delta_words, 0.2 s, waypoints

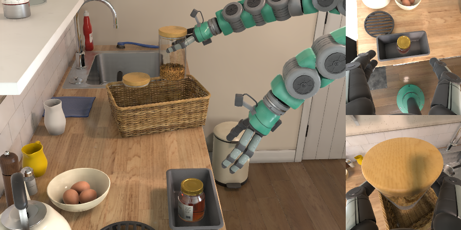R 0 444 1428, -89 44 11, 13 0 99, 91, tips 0 -55 146, 12 52 147, -12 54 147. L 142 529 857, -57 82 8, 13 0 99, 116, tips 0 67 146, 12 -66 146, -12 -66 146. Camera 745, 0 45 89, 100 0 0

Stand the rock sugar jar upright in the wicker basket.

R right 2 down 21 away 18 tipaway 0 close 15t500545492i500463495m500462495 L right 0 tipaway 0t500500500i500500500m500500501
